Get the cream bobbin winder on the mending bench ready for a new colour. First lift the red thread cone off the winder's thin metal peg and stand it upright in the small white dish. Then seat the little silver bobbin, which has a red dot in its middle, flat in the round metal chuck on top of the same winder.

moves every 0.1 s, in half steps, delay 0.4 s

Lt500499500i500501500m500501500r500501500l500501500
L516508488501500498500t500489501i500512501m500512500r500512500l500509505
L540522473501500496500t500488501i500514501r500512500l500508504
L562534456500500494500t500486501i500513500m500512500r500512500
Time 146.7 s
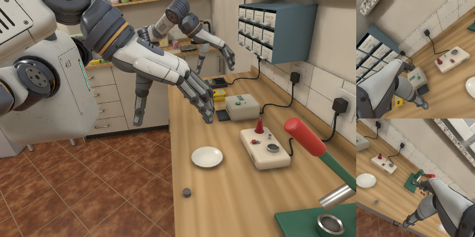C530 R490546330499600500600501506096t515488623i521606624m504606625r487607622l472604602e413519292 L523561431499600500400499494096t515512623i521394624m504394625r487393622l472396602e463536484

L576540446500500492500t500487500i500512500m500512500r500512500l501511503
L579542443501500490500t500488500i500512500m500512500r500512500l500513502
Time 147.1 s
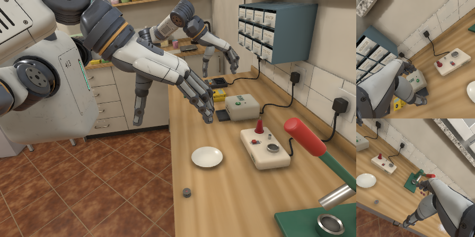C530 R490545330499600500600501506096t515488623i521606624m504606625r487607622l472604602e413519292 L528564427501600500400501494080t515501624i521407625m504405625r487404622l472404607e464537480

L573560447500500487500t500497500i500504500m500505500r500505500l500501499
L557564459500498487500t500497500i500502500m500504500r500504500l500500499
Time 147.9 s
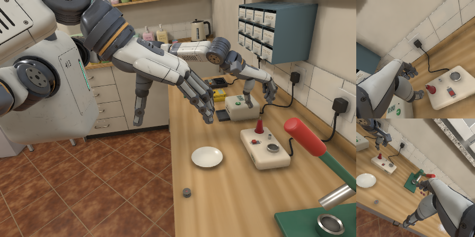C530 R490546330499600500600501506096t515488623i521606624m504606625r487607622l472604602e413519292 L556588407514599501401514494046t515484624i521424625m504423625r488423622l473421609e471545448

L500516500t500499500r500506500l500506501
L500540500t500489498i500505499m500503499l500505500e499510496
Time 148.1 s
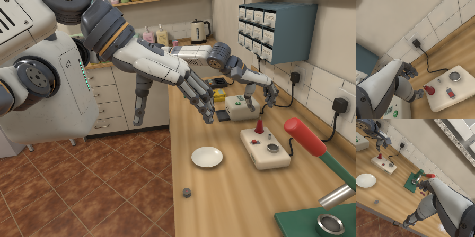C530 R490546330499600500600501506096t515488623i521606624m504606625r487607622l472604602e413519292 L556588407515599501401515494043t515482624i521425625m504424625r488423622l473421609e471545448

L500558500t500496500i500503500m500505500e500508494
L501562498t501490498i500505499m500504499
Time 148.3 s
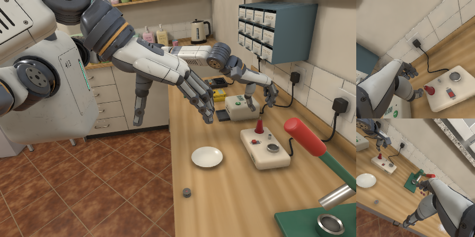C530 R490546330499600500600501506096t515488623i521606624m504606625r487607622l472604602e413519292 L556588407515599501401515494041t515481624i521425625m504424626r488423622l473421609e471545448

L500556500t500503501i500500501m500502500
L500546500t500494499i500503500m500501500
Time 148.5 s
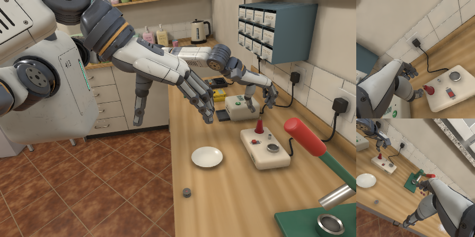C530 R490545330499600500600501506096t515488623i521606624m504606625r487607622l472604602e413519292 L556592407515599501401515494037t515478624i521427625m504425625r488428622l473426609e470546447

L500530500t499505501i500499501
L498512499
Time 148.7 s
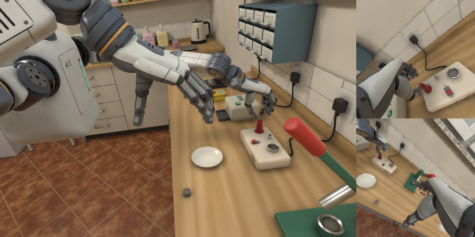C530 R490546330499600500600501506096t515488623i521606624m504606625r487607622l472604602e413519292 L556597408515599501401515494031t515475624i521429625m504428625r488429622l473426609e470547447

hold
Li500499500
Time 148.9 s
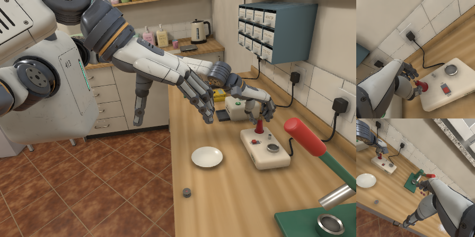C530 R490546330499600500600501506096t515488623i521606624m504606625r487607622l472604602e413519292 L556603407515599500401515494029t515473624i521430625m504429625r488429622l473426609e470549446

Lt500499500i500502500r500501500l500501500
Lt500489500i500513500m500511500r500512500l500512500
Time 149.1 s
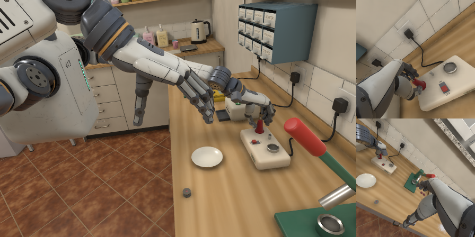C530 R490546330499600500600501506096t515488623i521606624m504606625r487607622l472604602e413519292 L556606407515599500401515494029t515474624i521431625m504429625r488429622l473426609e469551444

Lr500512500
Lt500490500i500507499m500510500r500506500l500510500
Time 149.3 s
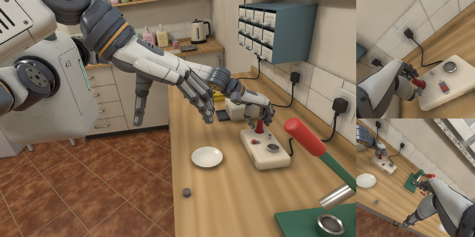C530 R490546330499600500600501506096t515488623i521606624m504606625r487607622l472604602e413519292 L556606407515599501401515494032t515477624i521430626m504429625r488429622l473426609e469551445

Lt501502500i500502499r500504500
Lt501496499i500505499m500500499r500506500l500505500
Lt501491497i500507498m500500499
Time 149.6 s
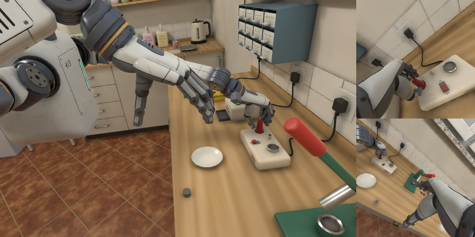C530 R490546330499600500600501506096t515488623i521606624m504606625r487607622l472604602e413519292 L556606407515599501401515494021t515471624i521437626m504435625r487435622l472433609e469551445

Lt501488496i500507498m500500499
Lt501489497m500502499
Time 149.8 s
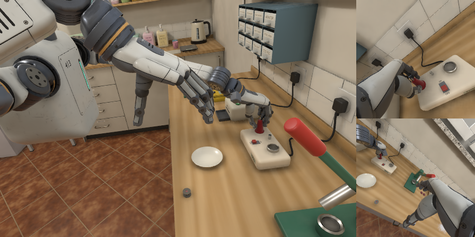C530 R490546330499600500600501506096t515488623i521606624m504606625r487607622l472604602e413519292 L556606407515599500401515494016t514470625i521439626m504439626r488439622l472438609e469551445

Li499507498m500503499l500501500
hold
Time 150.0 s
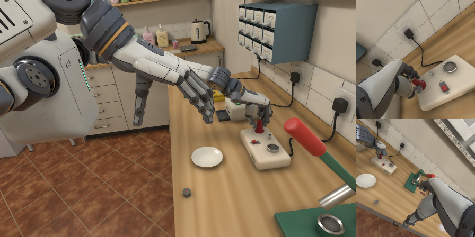C530 R490546330499600500600501506096t515488623i521606624m504606625r487607622l472604602e413519292 L556606407515599501401515494017t515471625i521439626m504439625r487442622l472440609e469551445

L501488498
L501472498
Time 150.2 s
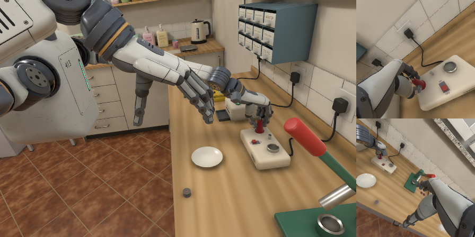C530 R490546330499600500600501506096t515488623i521606624m504606625r487607622l472604602e413519292 L556606407515599501401515494015t514469624i522440626m504438625r488445622l472443609e469551445

L502454501
L500440500e507468517
